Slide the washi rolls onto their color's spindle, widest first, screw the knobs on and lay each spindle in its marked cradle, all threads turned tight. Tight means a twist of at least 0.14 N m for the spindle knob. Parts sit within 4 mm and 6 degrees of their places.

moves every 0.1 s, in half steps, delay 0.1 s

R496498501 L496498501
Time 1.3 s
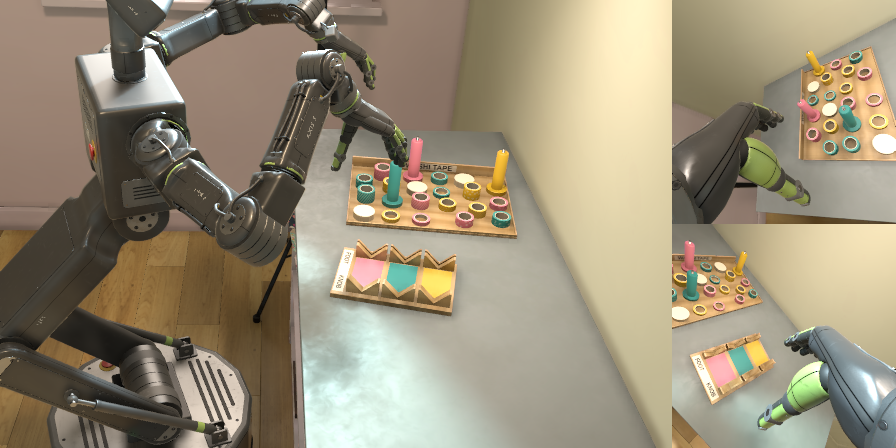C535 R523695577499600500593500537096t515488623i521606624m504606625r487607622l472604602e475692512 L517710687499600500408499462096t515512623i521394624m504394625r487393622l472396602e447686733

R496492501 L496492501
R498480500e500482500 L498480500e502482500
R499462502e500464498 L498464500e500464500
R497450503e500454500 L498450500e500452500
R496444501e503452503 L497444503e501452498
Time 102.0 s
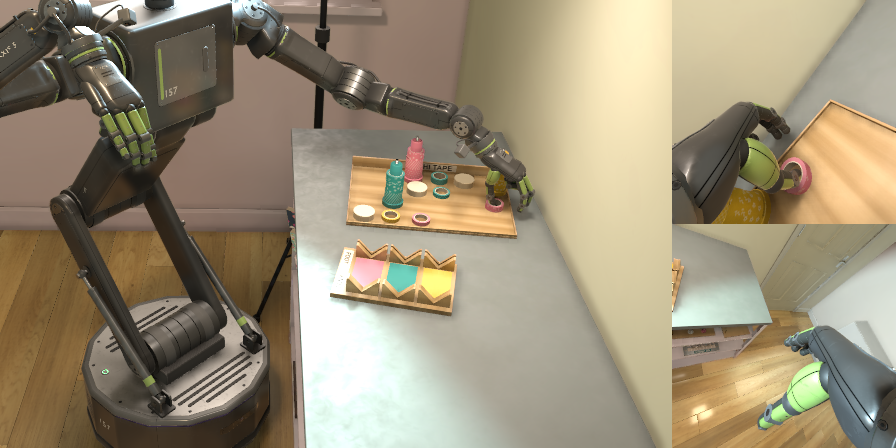C535 R421674546500600501575501433096t515488623i521606624m504606625r487607622l472604602e342671561 L614772664512599494410514541052t515487625i524420625m507420625r490460566l479461559e521723716

L491490498
L505482503
L507474504
L503470503e508486508
L500478502
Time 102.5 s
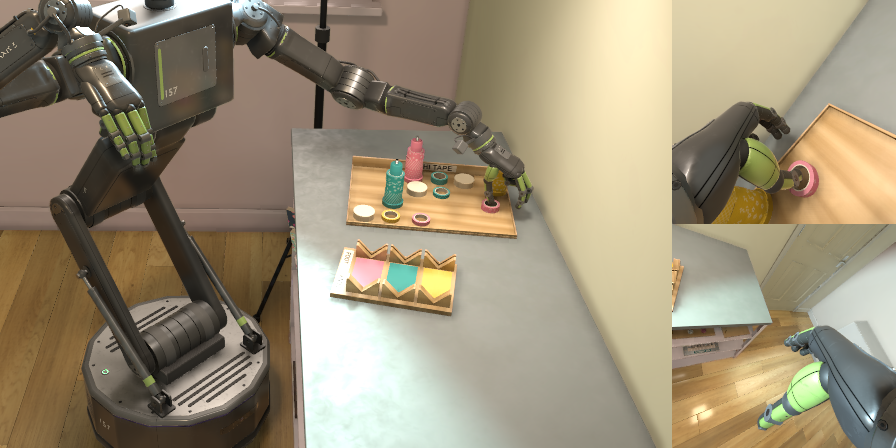C535 R421674546500600501575501433096t515488623i521606624m504606625r487607622l472604602e342671561 L614768664512599494410514541052t515487625i524420625m507420625r490460566l479461559e521723716

hold
hold
L493494504500504502500
L487490505503512503500
L482488510506520507500
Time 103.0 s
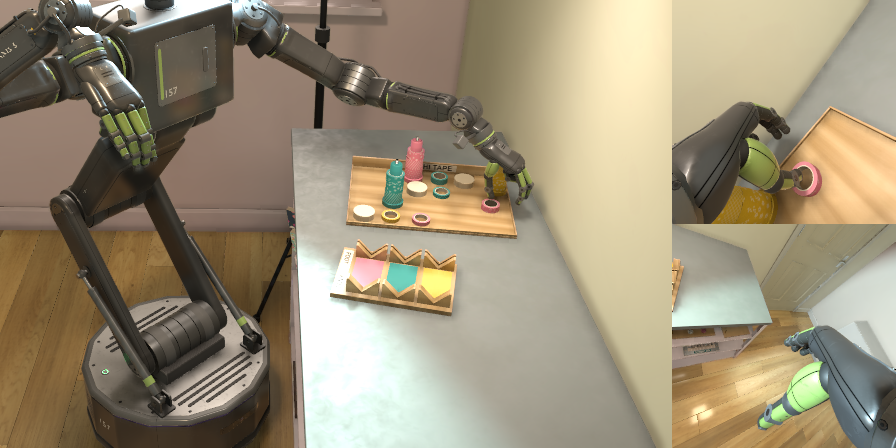C535 R421674546500600501575501433096t515488623i521606624m504606625r487607622l472604602e342671561 L613766665511599495411512545052t515487625i524420625m507420625r490460566l479461559e522721719

L476488512506526509500
L474486510507528511500
L474488510507526511500
L481502508504520509500
L489518507503512505500
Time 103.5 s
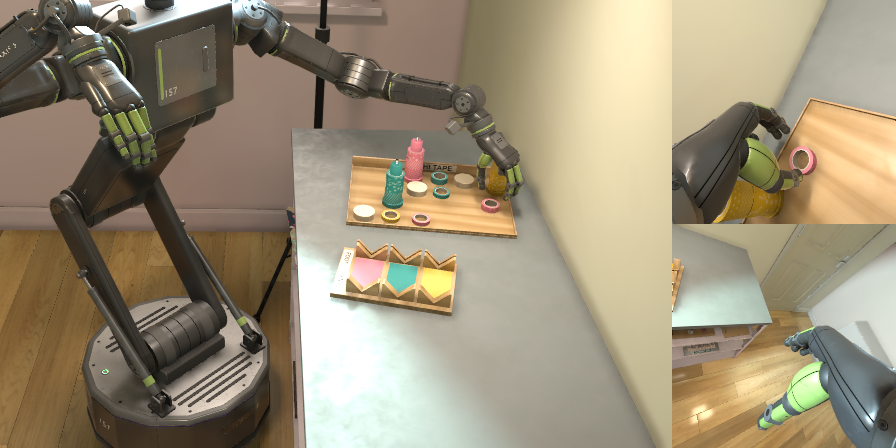C535 R421674546500600501575501433096t515488623i521606624m504606625r487607622l472604602e342671561 L607764668501600499424501564052t515487625i524420625m507420625r490460566l479461559e523718722

L494514501
L496504501
hold
hold
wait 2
L500510502
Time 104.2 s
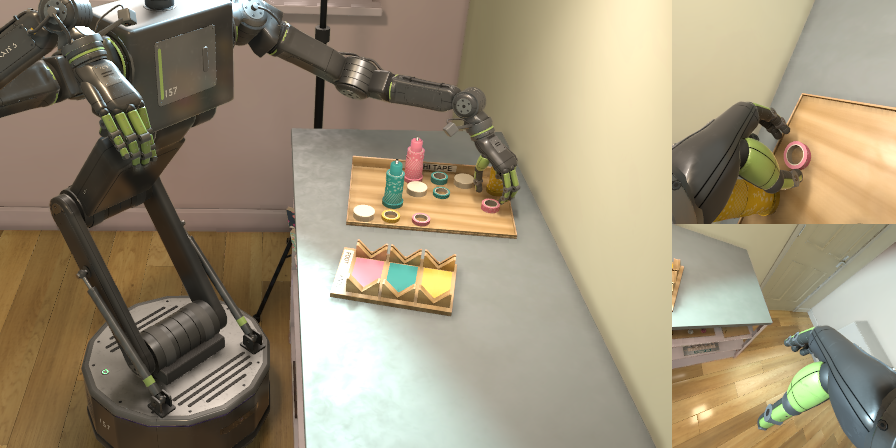C535 R421674546500600501575501433096t515488623i521606624m504606625r487607622l472604602e342671561 L606767668500600500425500566052t515487625i524420625m507420625r490460566l479461559e523719721

L500522502
L500526500
L500524500t500494500i500506500m500506500
L498520500t500498500i500501500m500501500
L499514502t500493499i500503500m500503499r500500499l500500499
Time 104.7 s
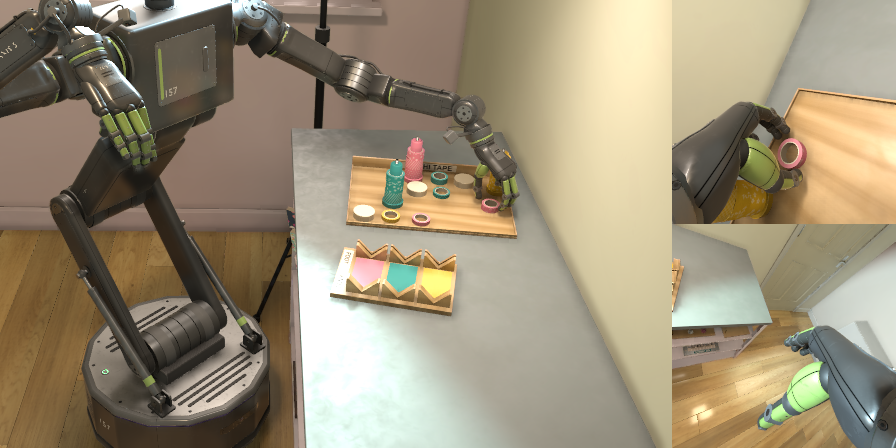C535 R421674546500600501575501433096t515488623i521606624m504606625r487607622l472604602e342671561 L606772668500600500425500566050t515486625i524421625m507421625r490460566l479461559e523720720

Lt500495500i500505500m500505500r500500499l500501500
Li500505500m500505500r499500500
Lt500497500i500505500m500504500r500500501l500500501
L498498500i500501500m499500500
Lt500493498i500502499m500502499r500500498l500499499
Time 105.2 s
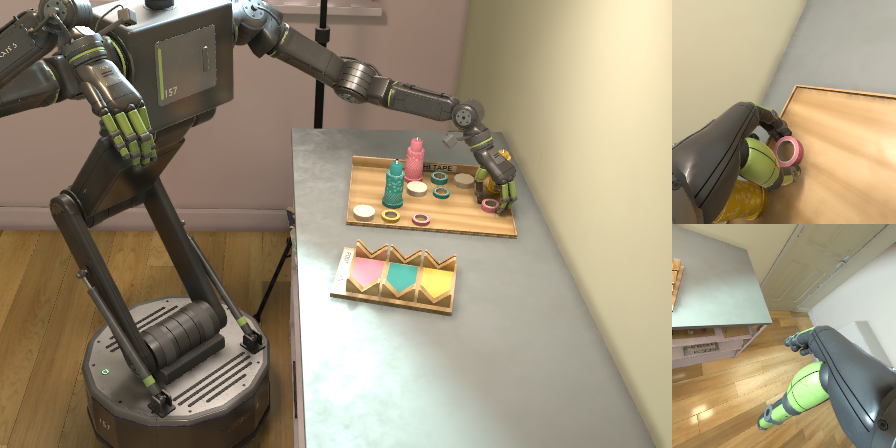C535 R421674546500600501575501433096t515488623i521606624m504606625r487607622l472604602e342671561 L606774668500600500425500566039t515480625i524427625m507426625r490460566l478461560e523720719

Lt501488498i499504499m500504499r500500497l501500497
Lt501488498i499505499m500506499l501500497
Li499506499m500507498r500500497l501499497
L498494500t501489498i499507499r500500497l501499498
L497476503m500507498l500500498
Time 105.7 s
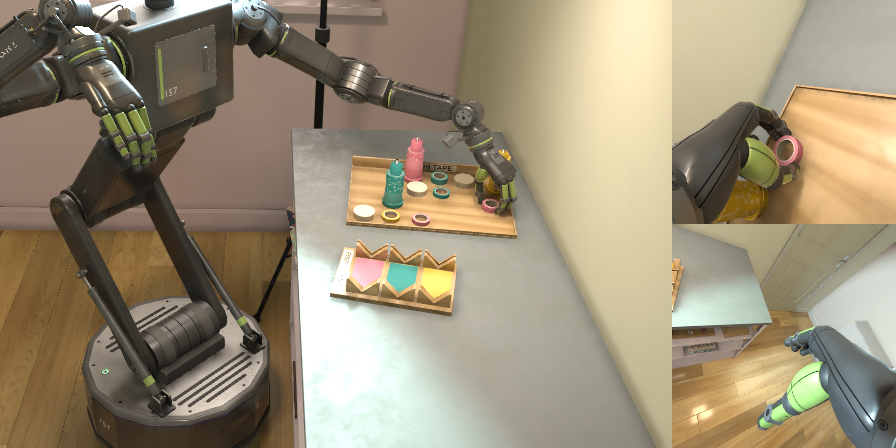C535 R421674546500600501575501433096t515488623i521606624m504606625r487607622l472604602e342671561 L606774668500600500425500566036t515478624i524428625m506427625r490460562l479460556e523721719

L490454509500496500500r500500497l500500498
L470440528500484500500
L445436546500474500500r500499497l500499498
L429436556500470500500
L425440559499468502500t500488498i500506499r500499498l500499498
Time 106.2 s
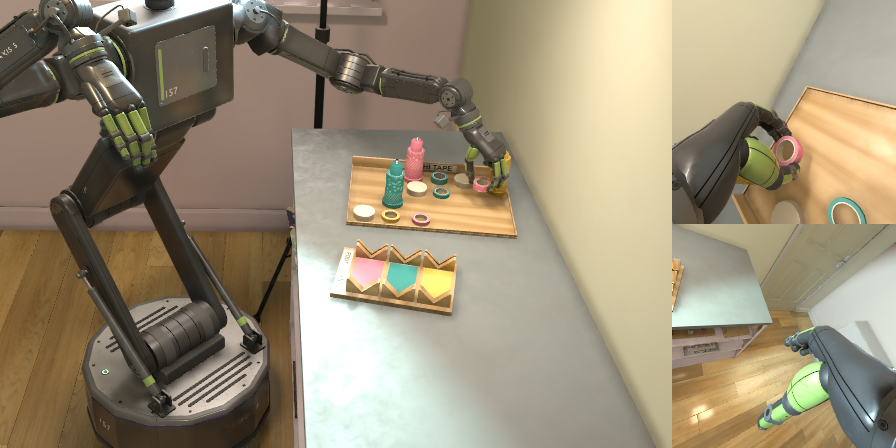C535 R421674546500600501575501433096t515488623i521606624m504606625r487607622l472604602e342671561 L598761674501600500416501555035t515478624i523428625m506427625r490460558l478459553e520720732

L425442559499466502500
L427444556500466502500
L427444558500464502500r500499499l500499499
L428442560500464502500
L425442559500466502500
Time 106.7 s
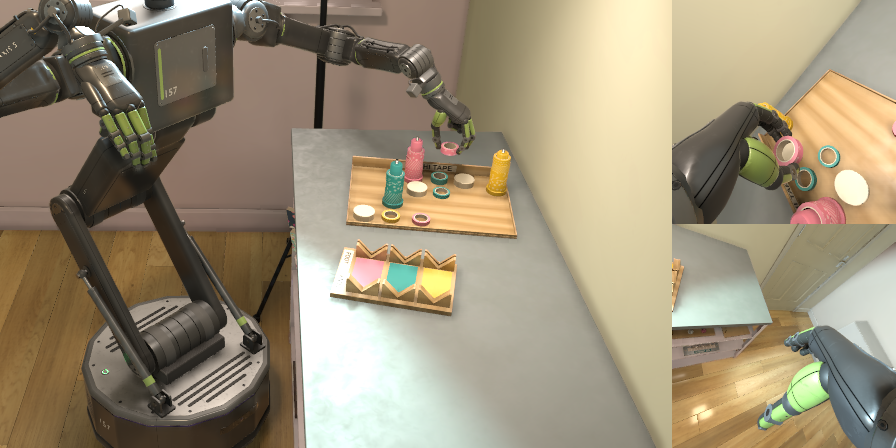C535 R421674546500600501575501433096t515488623i521606624m504606625r487607622l472604602e342671561 L579745690501600500403501525035t515478624i524428625m506427625r490459557l478458551e511713756

L431448555500468502500r499499499
L446472543500474502500
L466498529500484502500
L485506516500492502500
hold
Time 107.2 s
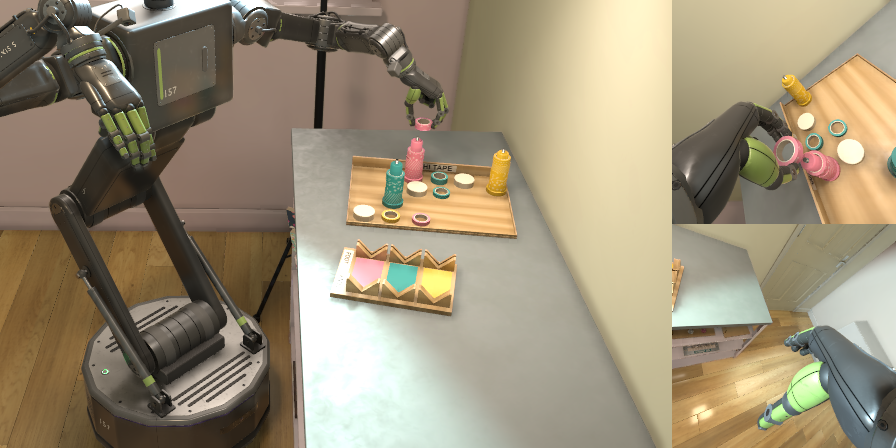C535 R421674546500600501575501433096t515488623i521606624m504606625r487607622l472604602e342671561 L565738701501600500400501503035t515478624i524428625m506427625r490458556l478458551e503709767

hold
hold
L498498500
hold
L495504495
L487516487t502488498r500499500
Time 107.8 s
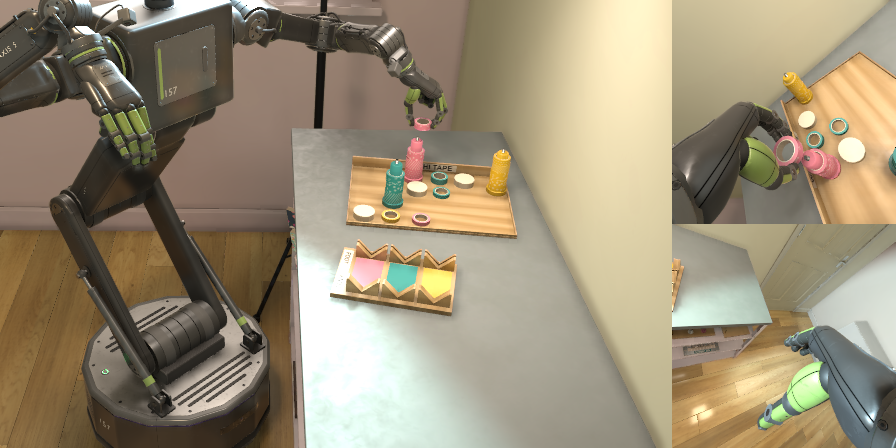C535 R421674546500600500575501433096t515488623i521606624m504606625r487607622l472604602e342671561 L565738702500600500400500502035t515478624i524428625m506427625r490458556l478458551e503709767

L484524485
L489530488
L494528493e496504501
L498522499
L498520500
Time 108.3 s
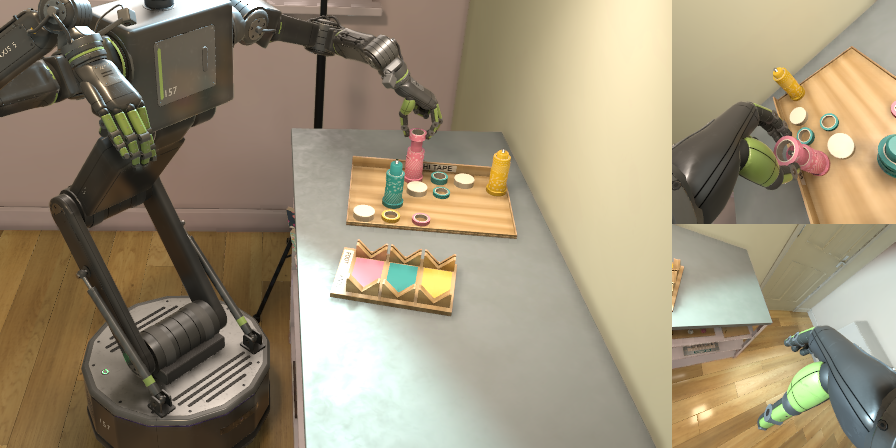C535 R421674546500600500575501433096t515488623i521606624m504606625r487607622l472604602e342671561 L562745699500600500400500502035t515478624i524428625m506427625r490457556l478458551e502711766

L498524500
L500526500
L500524500
L500516500t500494499i499503500m500503500
L498508500t500499500i500501500m500501500
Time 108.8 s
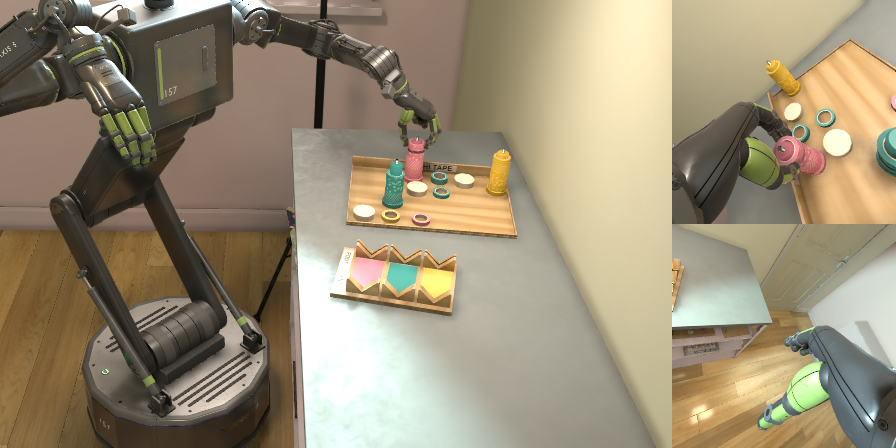C535 R421674546500600500575501433096t515488623i521606624m504606625r487607622l472604602e342671561 L562751699500600500400500502035t515478624i524428625m506427625r490457556l478458551e501713766

Lt500502500i500498500m500498500
Lt500504500i500496500m500496500
Lt500508500i500492500m500492500r500501502l500501501
Lr500500504l501502505
Lm500497500r500501504l500501503
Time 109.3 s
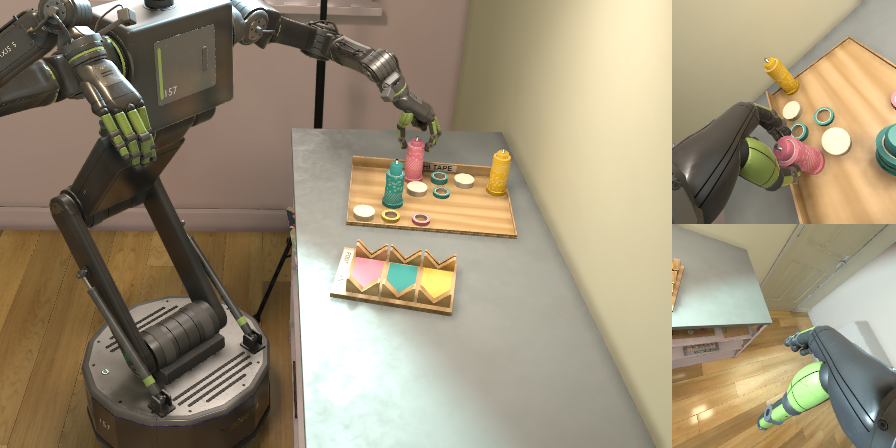C535 R421674546500600500575501433096t515488623i521606624m504606625r487607622l472604602e342671561 L562752699500600500400500502045t515483625i524424625m507422625r490457556l478458551e500714766

Lt500501500r500502506l501502505
Lr500502505l500500503
Lr500500503l500500502
Lr500500502l500500502
L500498500r500500502
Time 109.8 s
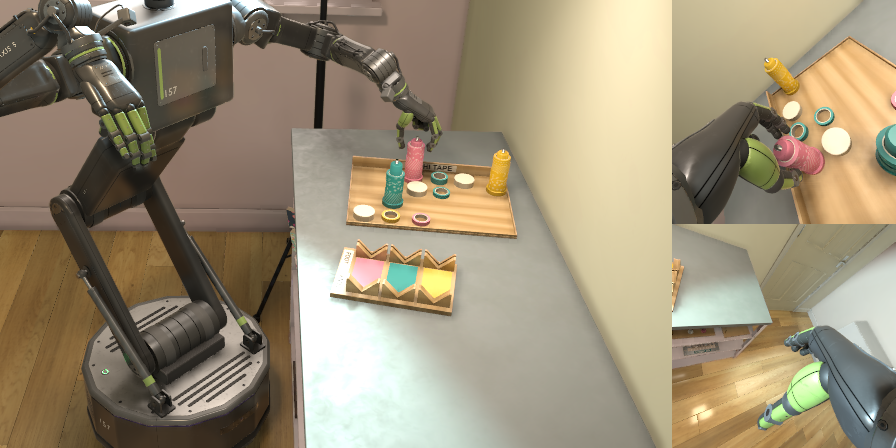C535 R421674546500600500575501433096t515488623i521606624m504606625r487607622l472604602e342671561 L562752699500600500400500502052t515487625i524420625m507419625r490459564l478460557e500714766

hold
L500488500
L500468500l501500501
L508446498500506498500
L519428495500514498500l501501501
L533434490499522496500t500512500i500488500m500488500
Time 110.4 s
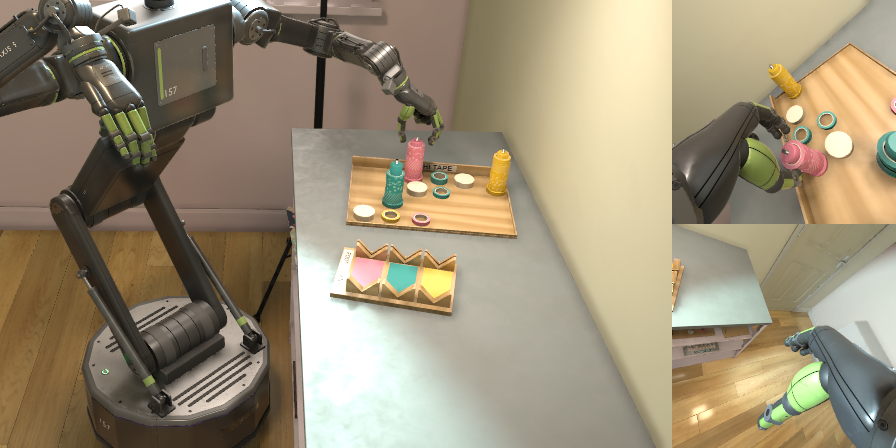C535 R421674546500600500575501433096t515488623i521606624m504606625r487607622l472604602e342671561 L563746699501600500400501504052t515487625i524420625m507419625r490459566l479460559e502712766

L542462488499530494500t500515500i500485500m500485500
L548488487496534493500
L550502486496534491500e508488498
L552510486498534490500e510488498
L552514486498534490500
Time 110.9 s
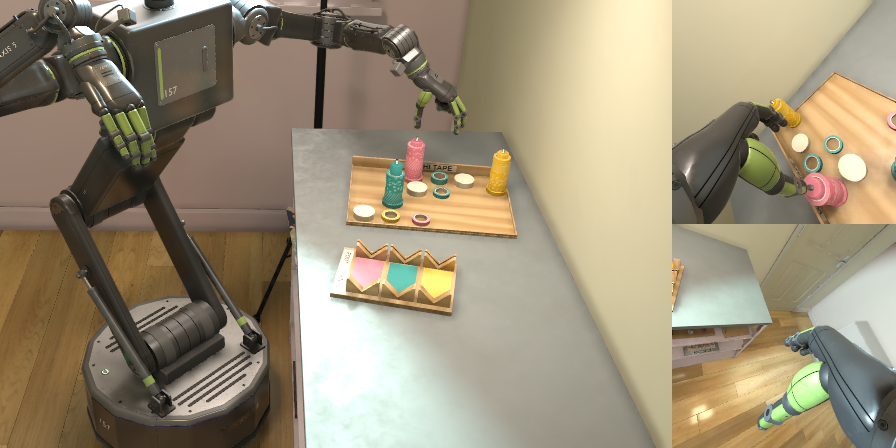C535 R421674546500600500575501433096t515488623i521606624m504606625r487607622l472604602e342671561 L574737695506600497405506531081t515501625i524405625m507405625r490459566l479461560e506705766

L550530486496532493500
L546554487496528493500
L535578490497522495500
L519592493499514496500
L508586498
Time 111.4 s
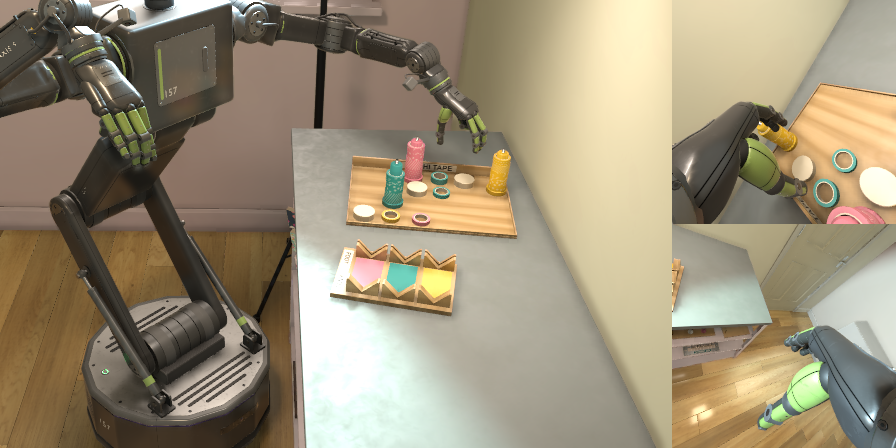C535 R421674546500600500575501433096t515488623i521606624m504606625r487607622l472604602e342671561 L587749691510599492418513555082t515502625i524405625m507405625r490459566l479461560e509708762

L502564500500502498500
L498540500
L498516500
hold
hold
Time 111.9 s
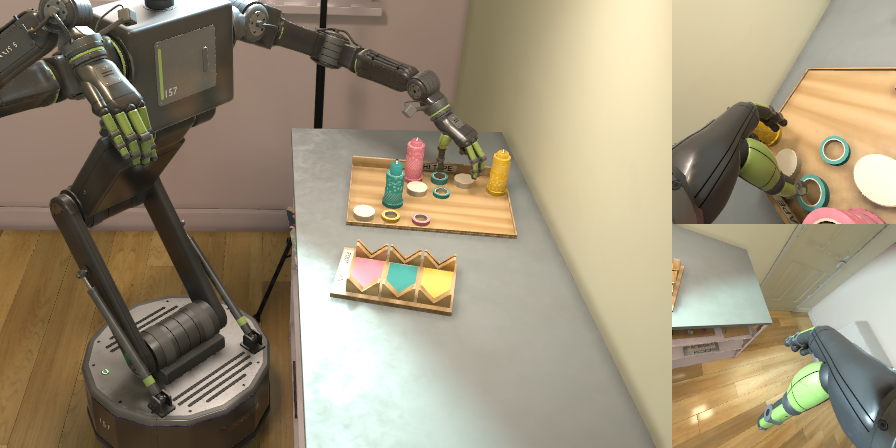C535 R421674546500600500575501433096t515488623i521606624m504606625r487607622l472604602e342671561 L589764691511599492420514558082t515502625i524405625m507405625r490459566l479461560e507716759

hold
L498508500
L498520500
L498524500
L498518500
L498516500
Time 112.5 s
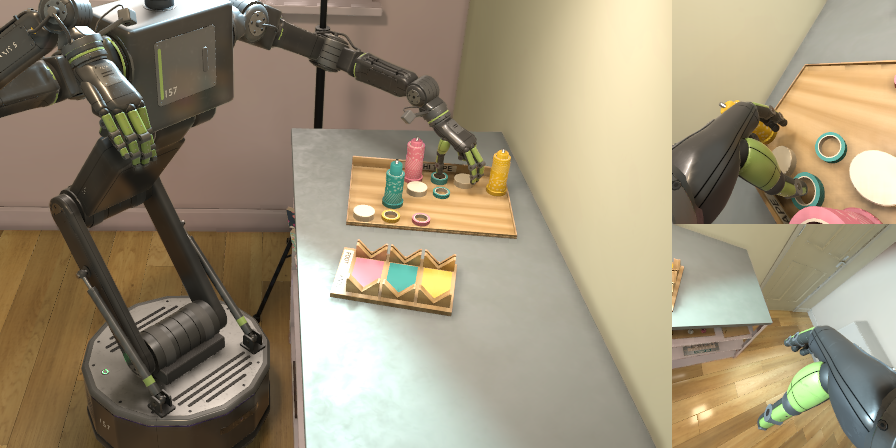C535 R421674546500600500575501433096t515488623i521606624m504606625r487607622l472604602e342671561 L588769691511599492420514558082t515502625i524405625m507405625r490459566l479461560e506718758

L500516500
L503510493
L507500484
L508496482
L508496482
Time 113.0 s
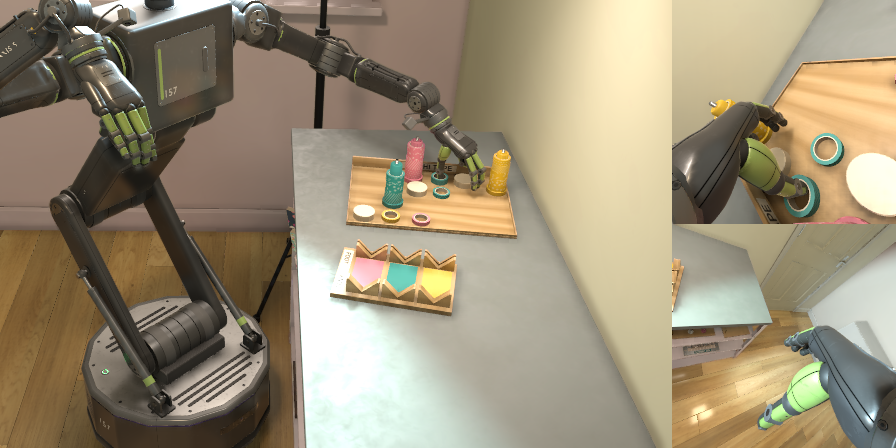C535 R421674546500600500575501433096t515488623i521606624m504606625r487607622l472604602e342671561 L589771689511599492420514558082t515502625i524405625m507405625r490459566l479461560e507720755

L508498482
L507496484
L501490494
L495484505
L496474509
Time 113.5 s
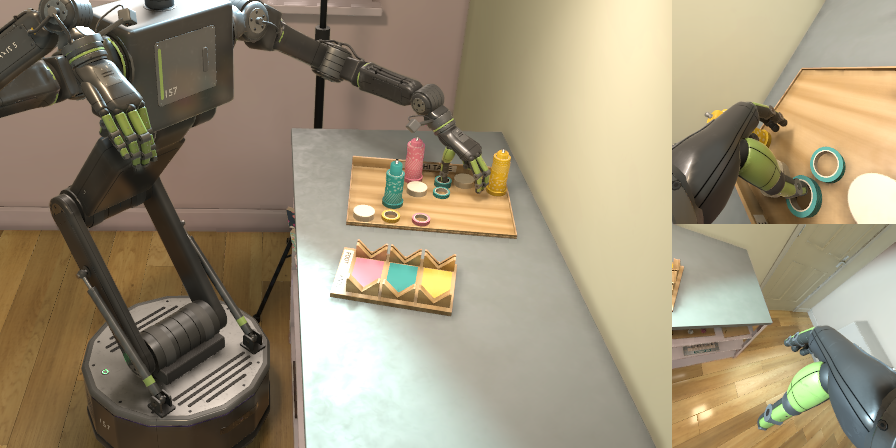C535 R421674546500600501575501433096t515488623i521606624m504606625r487607622l472604602e342671561 L591770686511599492420514558082t515502625i524405625m507405625r490459566l479461560e508721752

L497470505
L499478502
hold
hold
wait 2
L489498507503504503500t500489500i500512500m500512500
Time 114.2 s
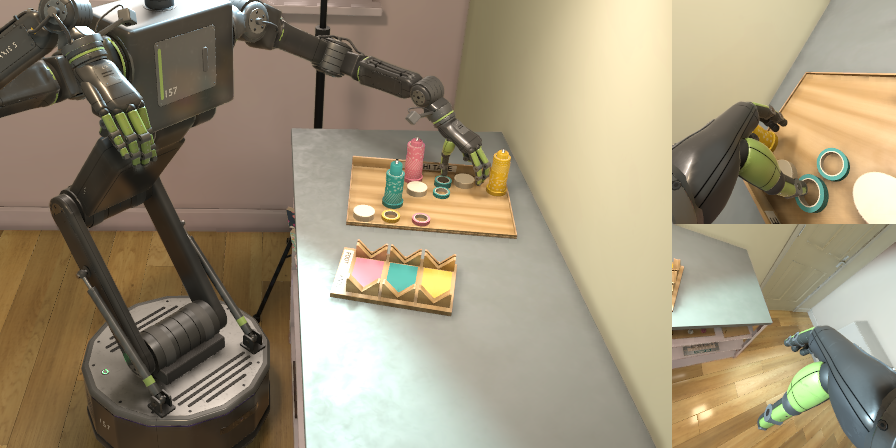C535 R421674546500600501575501433096t515488623i521606624m504606625r487607622l472604602e342671561 L591766686511599492420514558082t515502625i524405625m507405625r490459566l479461560e509719754

L478498513506510507500
L468498522508516508500t500489500i500511500m500512500
L459500528509518512500t500497500m500505500
L463500525509516512500t500497500i500503500m500503500
L473498517506512509500t500497500
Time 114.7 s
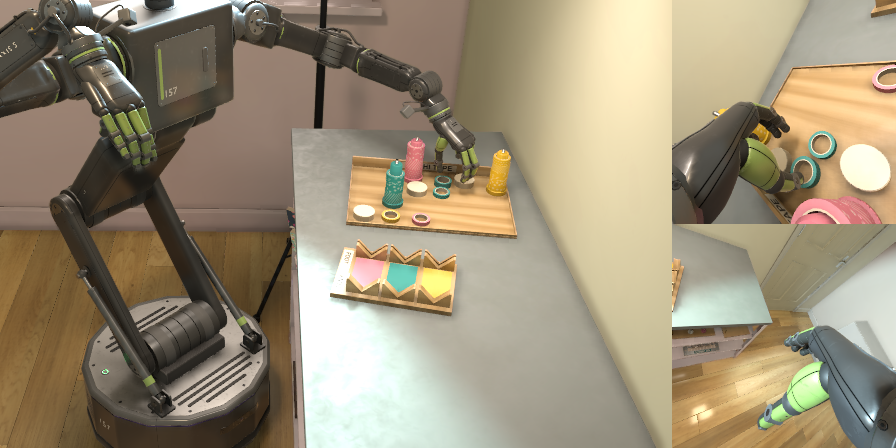C535 R421674546500600501575501433096t515488623i521606624m504606625r487607622l472604602e342671561 L584766691504600497425505566058t515490625i524418626m507418625r490459566l479461560e508714758

L486498509
Lt500497500i499503500m500503500l500500499
Lt500501500i500501500m500501500l500499500
Lt500499500
Li500499500m500499500
hold
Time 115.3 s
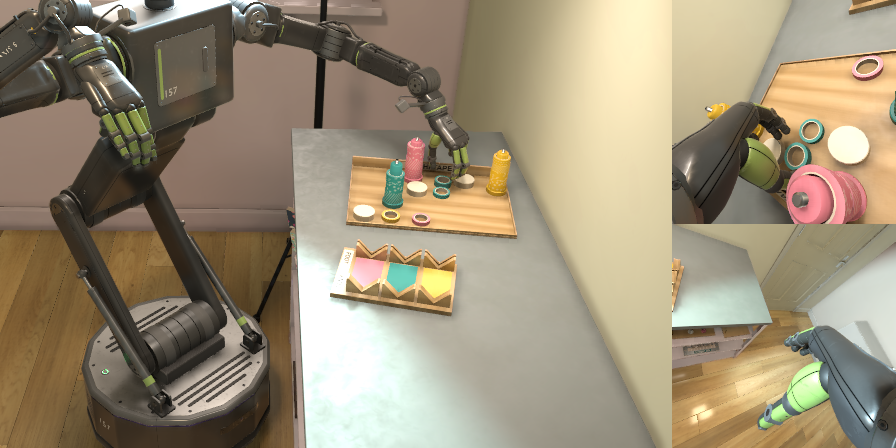C535 R421674546500600500575501433096t515488623i521606624m504606625r487607622l472604602e342671561 L580766693500600499429500570052t515487625i524420625m507420625r490459566l479460560e508712761

L500498500l500501500
L500500500
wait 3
L500508502
L500520502
L498526500
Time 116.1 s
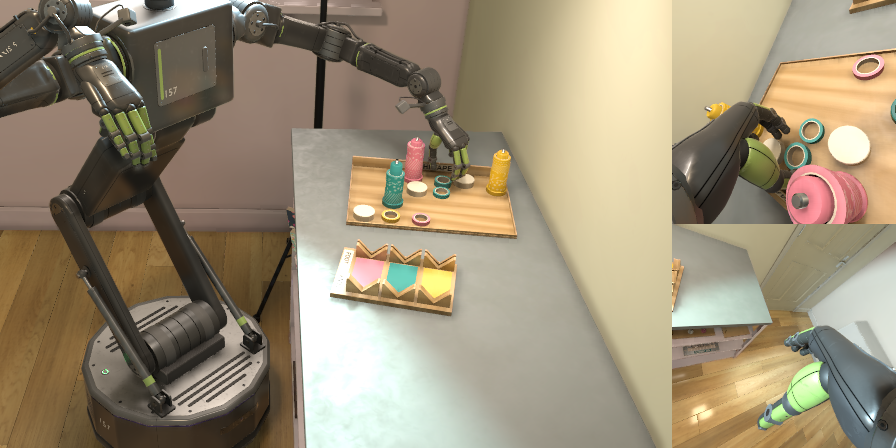C535 R421674546500600500575501433096t515488623i521606624m504606625r487607622l472604602e342671561 L581767693500600499429500570052t515487625i524420625m507420625r490459566l478461560e508712760

L500524500t500494500i500506500m500505500
L500520500t500490500i500510500
L498512500t500495500i500505500m500505500
L499504502t500496500i500505500m500505500
L497500505t500501500i500501500m500505500
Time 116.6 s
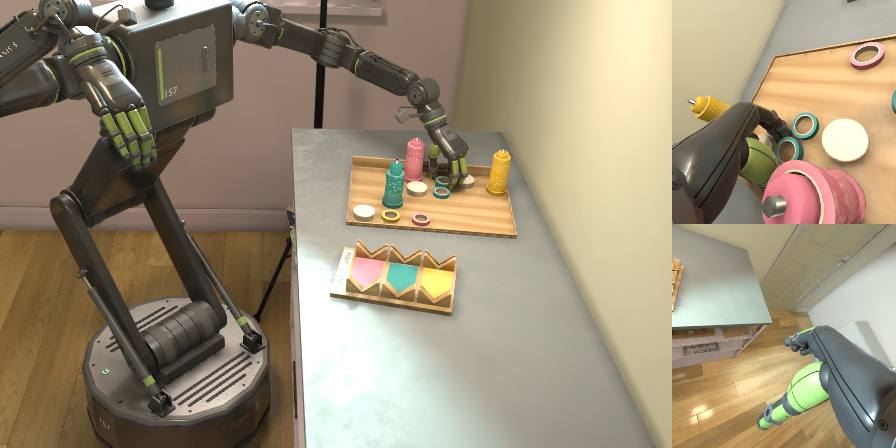C535 R421674546500600500575501433096t515488623i521606624m504606625r487607622l472604602e342671561 L581773693500600499429500570039t515480625i524427626m506425625r490459566l478461560e507715759

Lt500497499i500502499m500501499
Lt500491498i500503499m500502499r500500498l501499498
Lt501487498i499505499m500502499r500500497
Lt501489498m500504499l501499497
Lt501489498i499506499m500505499r500500497
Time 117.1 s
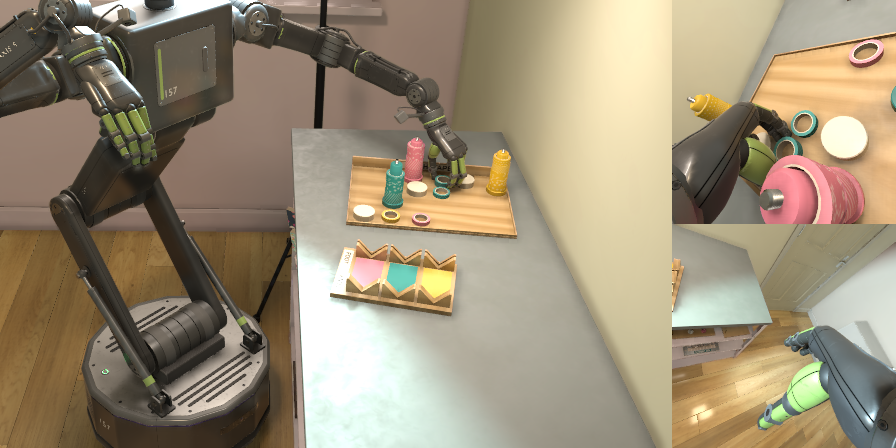C535 R421674546500600500575501433096t515488623i521606624m504606625r487607622l472604602e342671561 L580774694500600500429500570036t515479624i524428625m506426625r490459564l479460558e507715759

Li500507499m500506499r500500497l500500498
L498494500l500500498
L498478500t500489498r500500497l500500498
L498458500l500499498
L498430500t501488498r500499497l500499498
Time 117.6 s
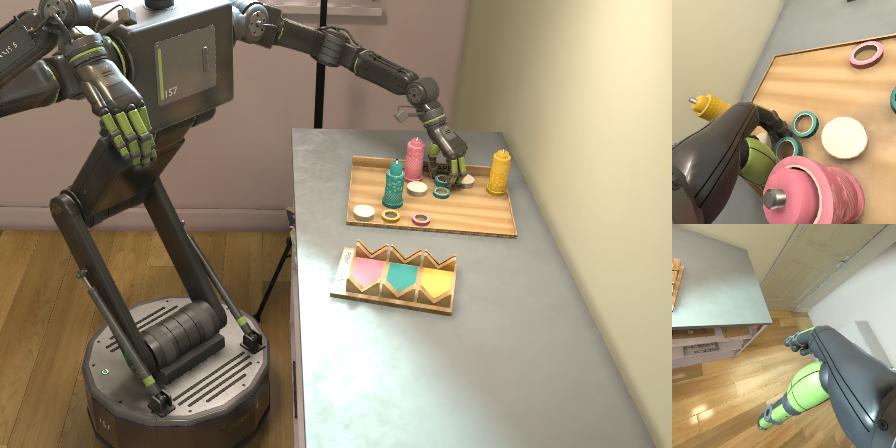C535 R421674546500600500575501433096t515488623i521606624m504606625r487607622l472604602e342671561 L580772694500600500429500570035t515478624i524429625m507427625r490460560l479460555e507714760

L496410499m500506498r500499497l500499498
L488404493500502500500
L478410485r500499498l500499498
L457430467502504500500
L437450449500508500500
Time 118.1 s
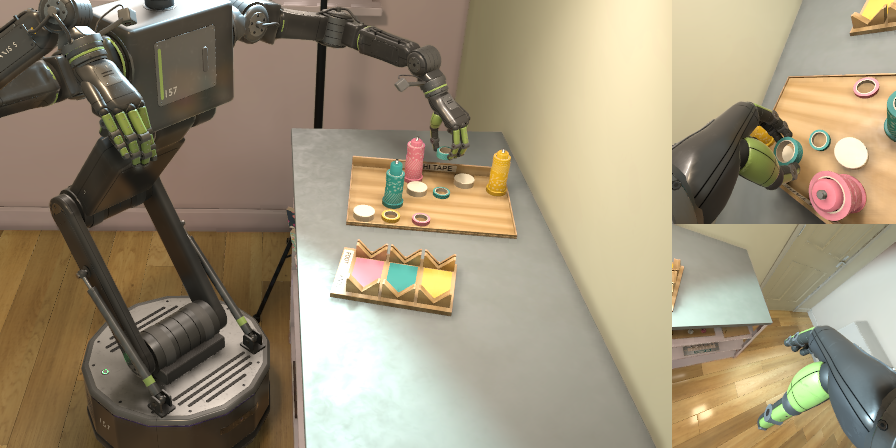C535 R421674546500600500575501433096t515488623i521606624m504606625r487607622l472604602e342671561 L578750692500600499429501571035t515478624i524430625m507427625r490458557l478459552e509703764

L427466441500510502500
L425474442500508502500
L426476439500508500500
L429478443500508500500
L442480454500506500500
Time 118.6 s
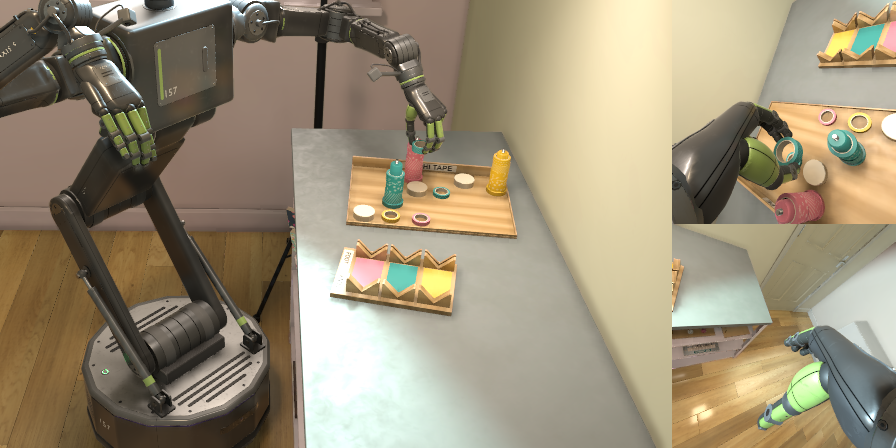C535 R421674546500600500575501433096t515488623i521606624m504606625r487607622l472604602e342671561 L560740677500600500435500576035t515478624i524430625m507427625r490458556l478458551e511701763

L460486468498504500500
L480492484
L493496496500502502500
hold
hold
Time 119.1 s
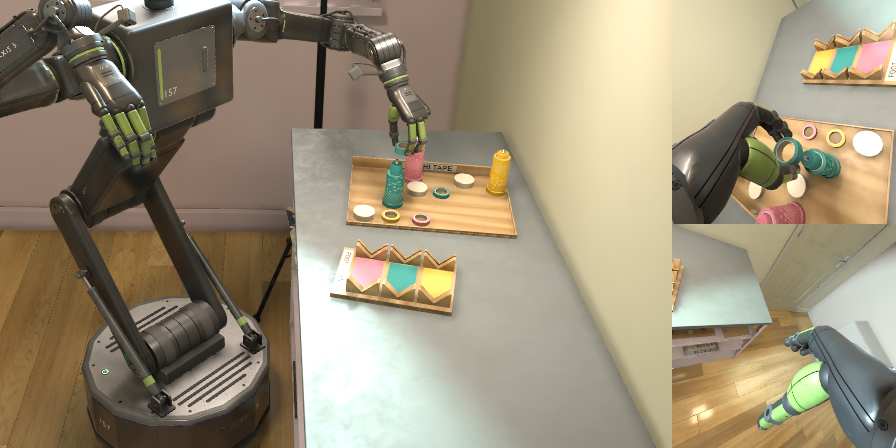C535 R421674546500600500575501433096t515488623i521606624m504606625r487607622l472604602e342671561 L550737669500600500438500578035t515478624i524430625m507427625r490458556l478458551e513704759

L490512500
L482524500
L484530502
L490528502
L494524501
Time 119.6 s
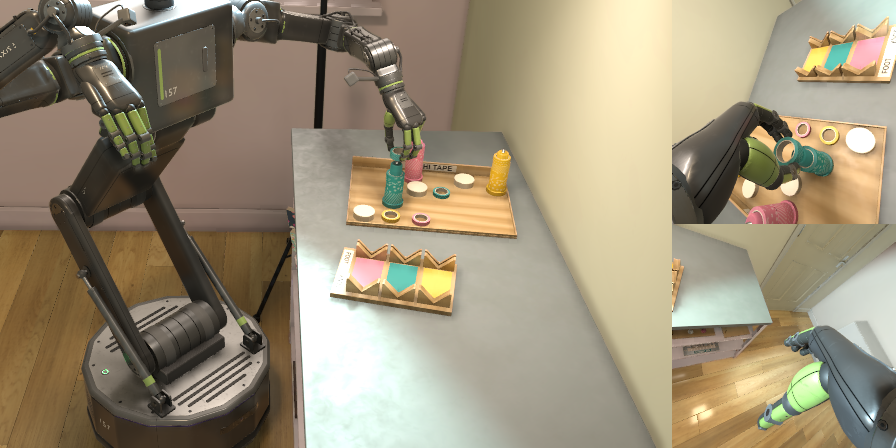C535 R421674546500600501575501433096t515488623i521606624m504606625r487607622l472604602e342671561 L548742669500600500438500578035t515478624i524430625m507427625r490458556l478458551e511705760

L498520500
L500522500
L500526500
L500526500
L498522500t501491498i499505499m500504499r500499500
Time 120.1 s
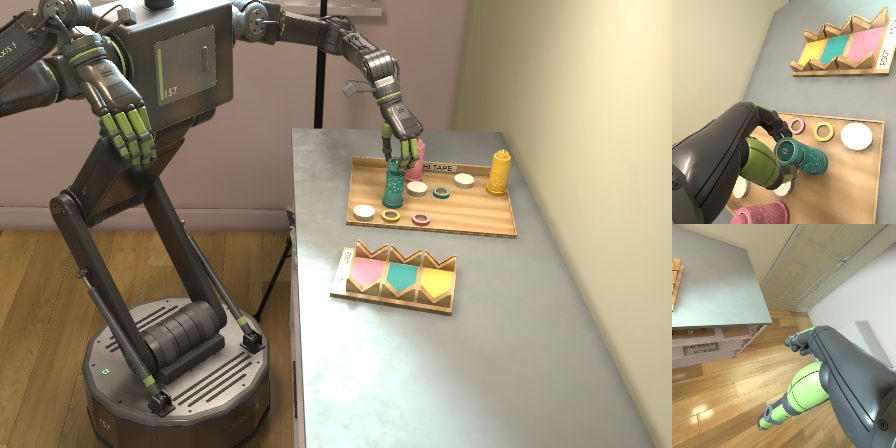C535 R421674546500600501575501433096t515488623i521606624m504606625r487607622l472604602e342671561 L547749669500600500438500578035t515478624i524430625m507427625r490458556l478458551e510708761

L498512500t500497500i500502500m500501500
Lt500501500i500499500m500499500r500501500
Lt500503500i500497500m500497500r500501500
Lt500504500i500495500m500495500
L500498502t500508500i500490500m500492500r500501504l500502504
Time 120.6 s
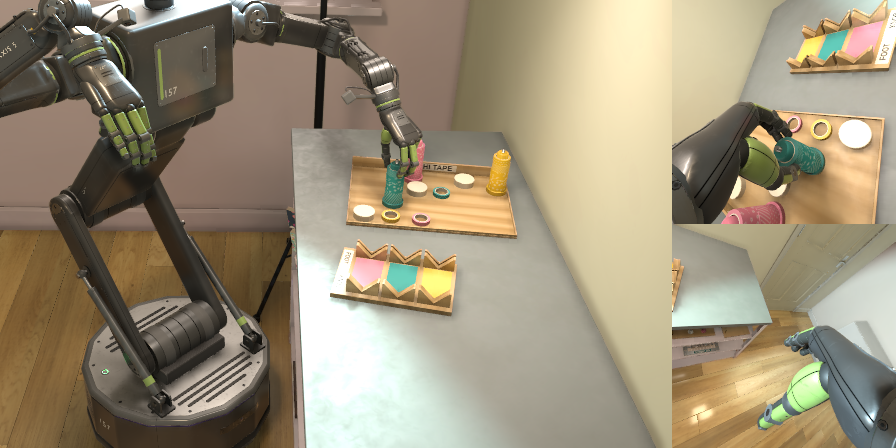C535 R421674546500600501575501433096t515488623i521606624m504606625r487607622l472604602e342671561 L547752669500600500438500578040t515481624i524427625m507425625r490458556l478458551e509709761

Lt500506500i500493500m500495500l500501503
Li499496500m500498500r500501507l501502506
Ll501500503
Lr500500504l500500503
Ll500500502
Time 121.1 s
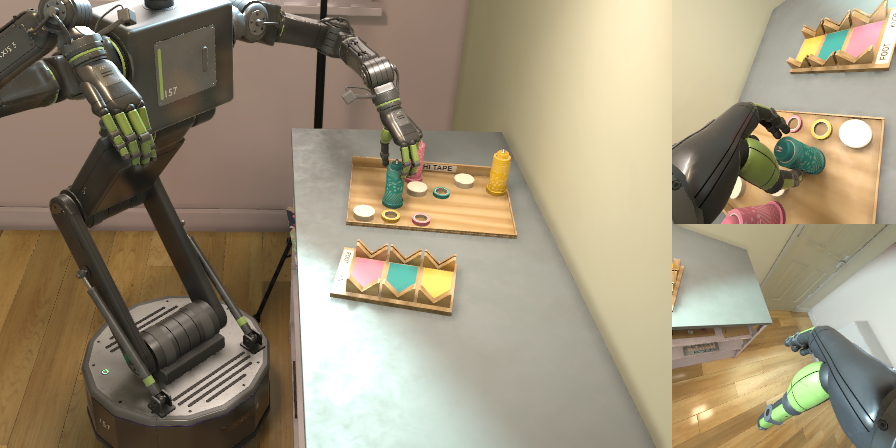C535 R421674546500600501575501433096t515488623i521606624m504606625r487607622l472604602e342671561 L547752669500600500438500578053t515487624i524420625m507419625r490460563l479460557e509709761

Lr500500502
hold
Ll500500501
hold
L498496500
L498480500l501501501
L500460500
L501438498
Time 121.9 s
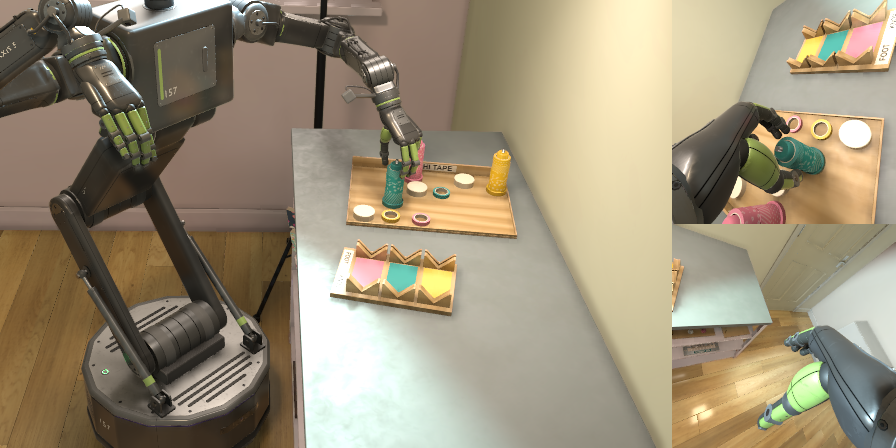C535 R421674546500600500575501433096t515488623i521606624m504606625r487607622l472604602e342671561 L547749669500600500438500578053t515487624i524420625m507419625r490460566l479461560e510707761

L505426495
L512442489
L516466482
L511484485
hold
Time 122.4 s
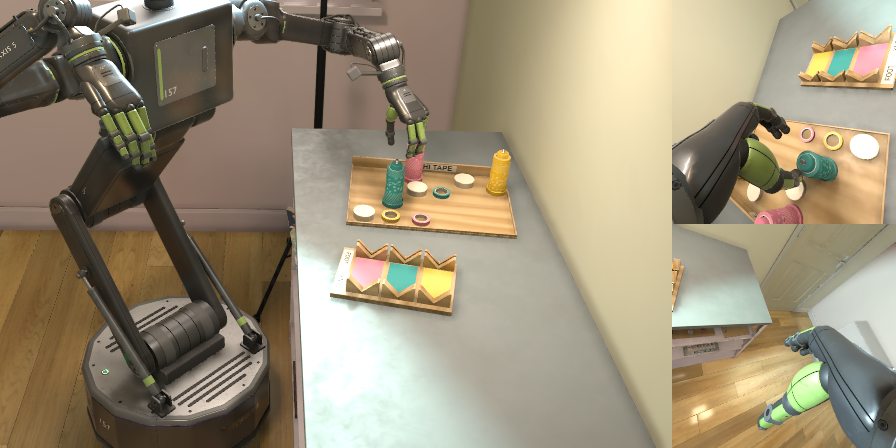C535 R421674546500600500575501433096t515488623i521606624m504606625r487607622l472604602e342671561 L550736666500600500438500578053t515487624i523420625m507419625r490460566l479461560e514707756

hold
hold
hold
hold
L504500499500496498500
L515502494500490498500e502520483
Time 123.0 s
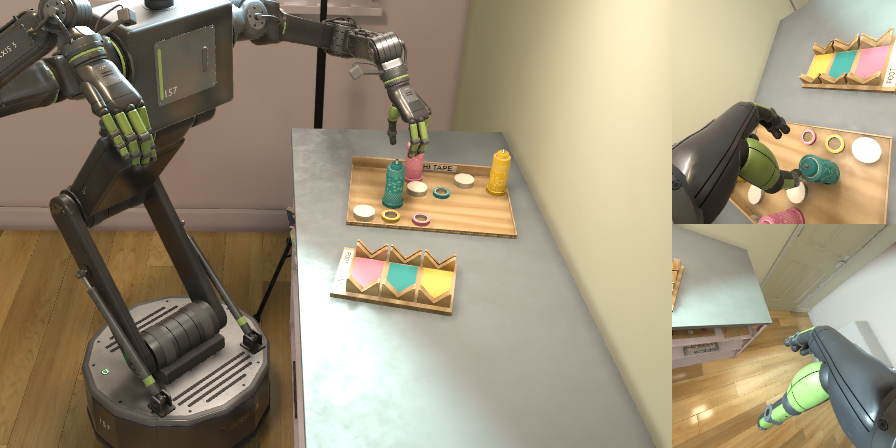C535 R421674546500600501575501433096t515488623i521606624m504606625r487607622l472604602e342671561 L550736666500600500438500578053t515487624i523420625m507419625r490460566l479461560e515707755

L526504488500480500500e506538464
L535504482500470500500e510550446
L539504472500464498500e512554429
L535500465500460500500e513552417
L530496460500460500500e512544409
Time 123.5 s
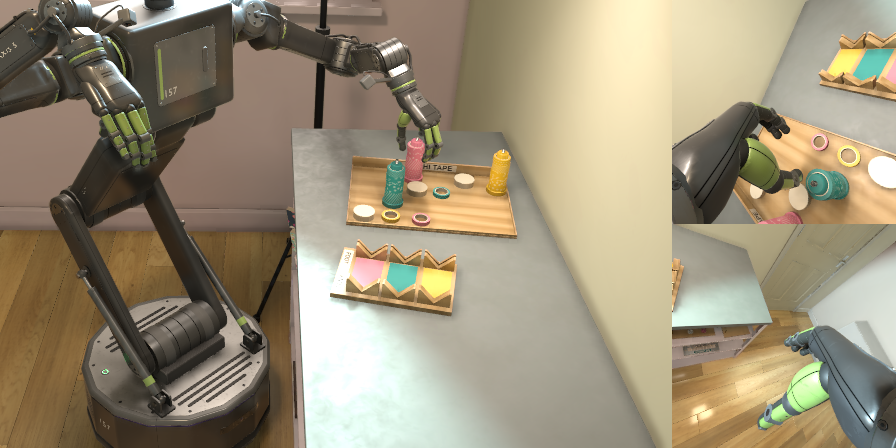C535 R421675546500600501575501433096t515488623i521606624m504606625r487607622l472604602e342671561 L558737661500600500423500563053t515487624i523420625m507419625r490460566l479461560e517717744

L520492462500462500500e509534414
L511490469500470500500e506522431
L505490478500480498500e504512454
L500494492
L498498500500498500500
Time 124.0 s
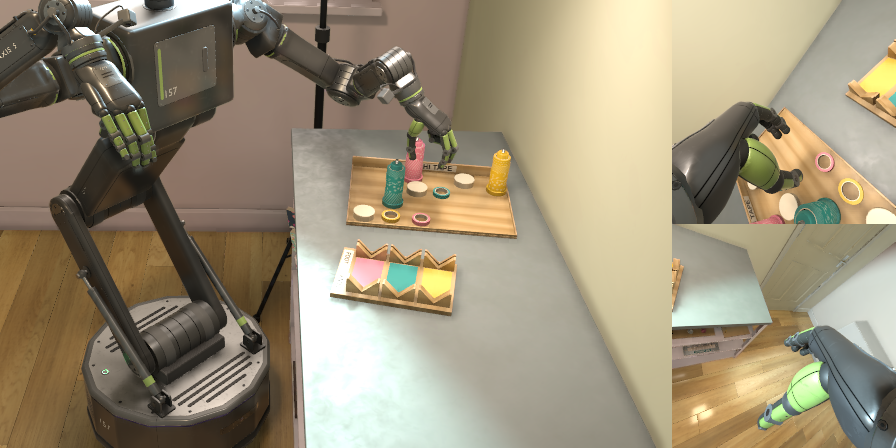C535 R421675546500600501575501433096t515488623i521606624m504606625r487607622l472604602e342671561 L563736652500600500407500537053t515487624i523420625m507419625r490460566l479461560e519725724

hold
L500498502
hold
L498510500
L498528500
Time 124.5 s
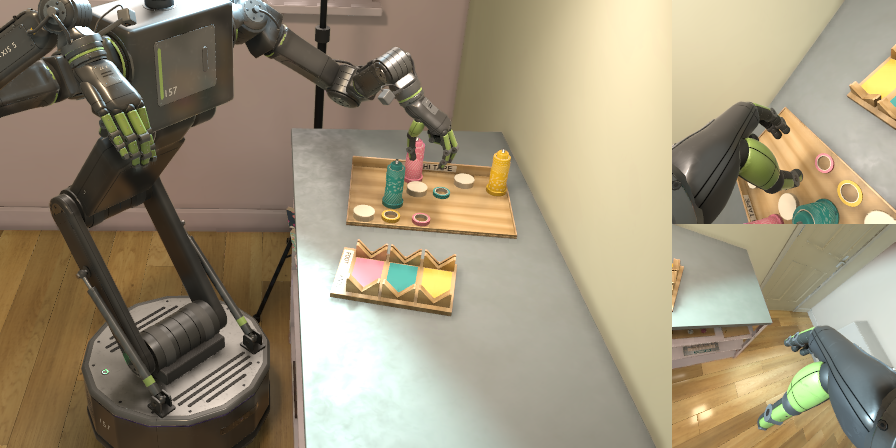C535 R421674546500600501575501433096t515488623i521606624m504606625r487607622l472604602e342671561 L563736651500600500407500536053t515487624i523420625m507419625r490460566l479461560e519725723

L498556500
L500578500
L500592500498500499500
L500594500
L498582500
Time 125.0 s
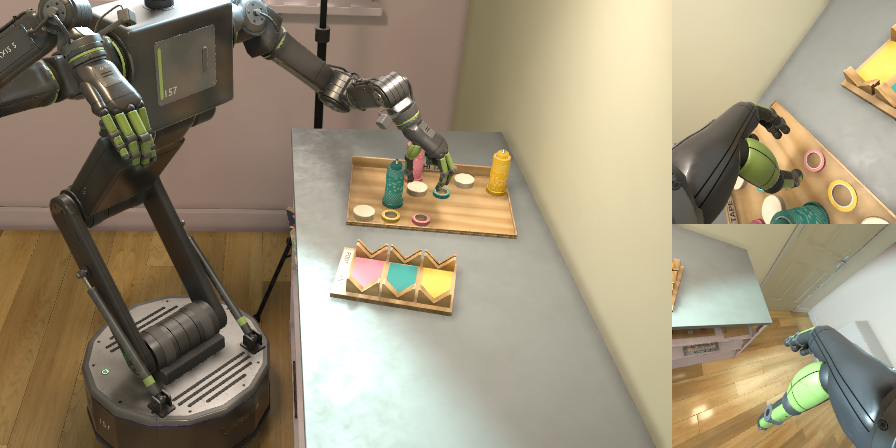C535 R421674546500600501575501433096t515488623i521606624m504606625r487607622l472604602e342671561 L563755651500600500407500536053t515487624i523420625m507419625r490460566l479461560e511733727

L499560502500500500500
L499534502
L500512502
hold
L499498502
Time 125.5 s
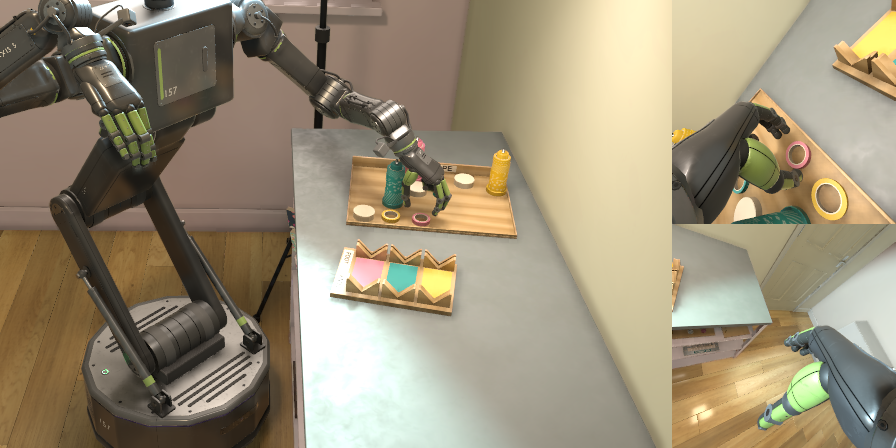C535 R421674546500600501575501433096t515488623i521606624m504606625r487607622l472604602e342671561 L563767651500600500407500536053t515487624i523420625m507419625r490460566l479461560e509736728

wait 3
L499496502
hold
hold
L500500502
L500510500
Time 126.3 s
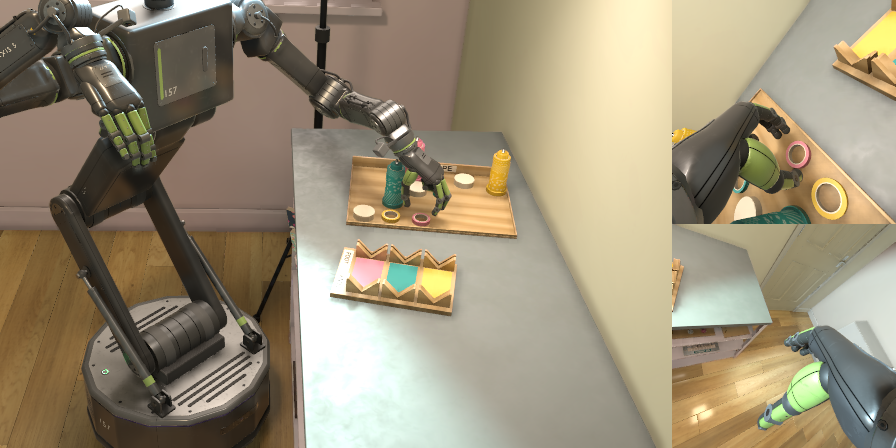C535 R421674546500600501575501433096t515488623i521606624m504606625r487607622l472604602e342671561 L562767651500600500407500536053t515487624i523420625m507419625r490460566l479461560e509736728

L500524500500500498500
L500530500
L500528500t500494500i500506500m500506500
L500520500t500498500i500501500m500501500
L499514502t500493500i500503500m500503500r500500499l500500499
